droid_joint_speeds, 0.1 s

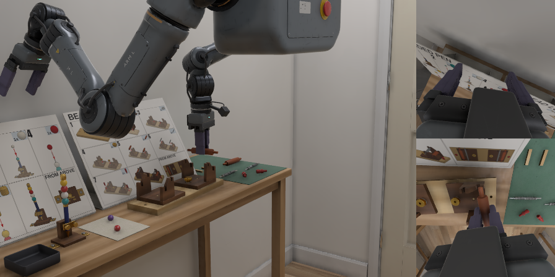R joints 72 42 -103 109 -70 -20 142, 386 -196 114, 0 0 -100, 22 -98 0, 18. L joints 29 13 -11 104 6 -104 16, 614 291 344, 48 21 -85, 26 -96 -8, 94. Torso joints 625. Base. Camera -584 1007 464, 61 -77 -20, -79 -61 -2

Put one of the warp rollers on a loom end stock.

[-0.15, -0.06, 0.01, -0.07, 0.12, -0.16, 0.31, 1.00, 0.00, 0.00, -0.01, 0.00, 0.00, 0.00, 0.01, 0.00, 0.000, 0.000, 0.000, 0.00]
